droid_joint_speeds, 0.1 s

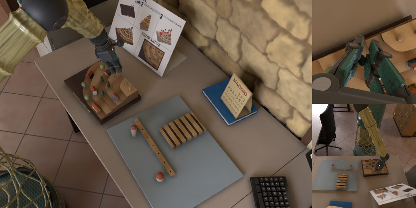R joints 119 -6 32 91 -65 -41 105, 784 78 112, 22 -14 -97, -50 -86 1, 13. Torso joints 650. Base. Camera 427 -887 1217, 30 51 -81, 86 -52 0

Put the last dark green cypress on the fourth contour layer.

[-0.04, -0.03, -0.03, -0.02, -0.01, 0.03, 0.02, 1.00, 0.000, 0.000, 0.000, 0.00]
